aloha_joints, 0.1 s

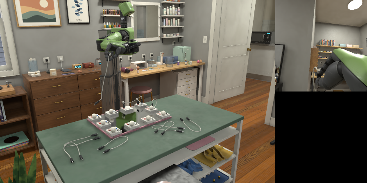R joints 1 85 75 -102 122, 291 -816 1242, -7 -81 -58, -67 -40 63, 0, tips 16 36 124, 16 59 125, 7 44 65, -10 42 58. Torso joints 769. Base. Camera 854 -1915 1415, -32 90 -29, 94 33 -2
[0.021, 1.486, 1.308, -1.782, 2.130, 0.00, 0.016, 0.036, 0.124, 0.016, 0.059, 0.125, 0.007, 0.044, 0.065, -0.010, 0.042, 0.058, 0.769, 0.000, 0.000, 0.000]

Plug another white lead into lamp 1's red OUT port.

[0.025, 1.485, 1.314, -1.788, 2.130, 0.00, 0.016, 0.041, 0.123, 0.016, 0.053, 0.123, 0.007, 0.044, 0.066, -0.010, 0.042, 0.058, 0.769, 0.001, 0.000, 0.005]
